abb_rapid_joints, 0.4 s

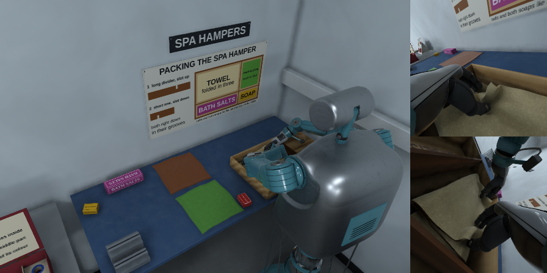R joints 58 27 -65 47 110 -55 -109, 580 -172 38, 35 13 -93, -13 99 9, 40, tips 15 19 125, 21 74 126, 4 74 126. L joints 59 -9 -92 55 12 -92 150, 541 1 37, 44 -9 -89, -39 -91 -10, 40, tips 15 -19 124, 21 -74 125, 4 -75 125. Torso joints 381. Base. Camera -518 819 1200, 72 -36 -60, -43 -90 2
T_ROB_R: MoveAbsJ [58.1,27.0,-64.6,47.5,109.8,-54.9,-108.6], vmax, fine, tool0;
T_ROB_R: g_MoveTo 40.2;
T_ROB_R: Set_thumb [15.0,19.2,124.6];
T_ROB_R: Set_index [21.0,74.3,125.6];
T_ROB_R: Set_middle [3.7,74.3,125.6];
T_ROB_L: MoveAbsJ [58.6,-8.9,-92.3,54.6,12.0,-92.1,149.7], vmax, fine, tool0;
T_ROB_L: g_MoveTo 40.5;
T_ROB_L: Set_thumb [15.0,-19.0,124.2];
T_ROB_L: Set_index [21.3,-74.1,125.1];
T_ROB_L: Set_middle [4.0,-74.8,125.0];
Set_torso [380.9];
Set_base [0.0,0.0,0.0];

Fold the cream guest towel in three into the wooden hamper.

T_ROB_R: MoveAbsJ [58.3,27.4,-64.3,47.1,110.0,-55.6,-109.1], vmax, fine, tool0;
T_ROB_R: g_MoveTo 40.4;
T_ROB_R: Set_thumb [15.3,19.3,123.9];
T_ROB_R: Set_index [21.0,74.4,125.6];
T_ROB_R: Set_middle [3.7,74.4,125.6];
T_ROB_L: MoveAbsJ [58.6,-7.5,-92.1,57.0,12.0,-93.0,149.8], vmax, fine, tool0;
T_ROB_L: g_MoveTo 40.9;
T_ROB_L: Set_thumb [15.1,-18.1,124.3];
T_ROB_L: Set_index [21.4,-74.1,125.6];
T_ROB_L: Set_middle [4.0,-75.0,125.0];
Set_base [0.1,0.1,0.0];
